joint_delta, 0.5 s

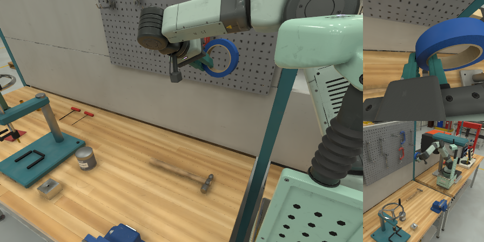R joints -46 31 47 83 109 -103 -101, 287 391 509, 76 -31 -57, 2 -86 50, 20. Camera -325 157 745, 73 38 -57, 46 -89 -1

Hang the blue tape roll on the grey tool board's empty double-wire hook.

R599381488560445573377480
